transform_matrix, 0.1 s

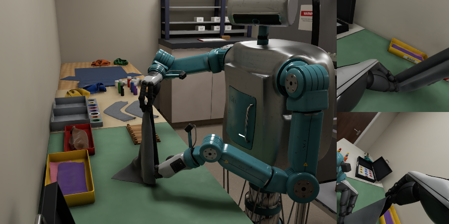R 472 -13 263, 26 33 -91, 56 71 42, 0, tips 14 43 125, 25 49 125, 4 48 126. L 450 40 64, 17 -86 -47, -87 -36 34, 0, tips 13 -41 126, 21 -49 125, 4 -48 126. Base. Camera 701 1020 589, -27 -91 -31, -96 28 0
right matrix: -0.784 0.564 0.259 0.472 0.621 0.711 0.331 -0.013 0.002 0.421 -0.907 0.263; gripper: 0.000; thumb: 0.014 0.043 0.125; index: 0.025 0.049 0.125; middle: 0.004 0.048 0.126
left matrix: 0.459 -0.872 0.171 0.450 -0.355 -0.357 -0.864 0.040 0.814 0.336 -0.473 0.064; gripper: 0.000; thumb: 0.013 -0.041 0.126; index: 0.021 -0.049 0.125; middle: 0.004 -0.048 0.126
base: 0.000 0.000 0.000

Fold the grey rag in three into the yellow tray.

right matrix: -0.784 0.564 0.259 0.472 0.620 0.711 0.331 -0.013 0.002 0.420 -0.907 0.263; thumb: 0.017 0.064 0.116; index: 0.020 0.036 0.120; middle: 0.005 0.039 0.121
left matrix: 0.459 -0.872 0.171 0.450 -0.355 -0.357 -0.864 0.040 0.815 0.335 -0.473 0.064; thumb: 0.018 -0.068 0.116; index: 0.019 -0.036 0.119; middle: 0.005 -0.040 0.122
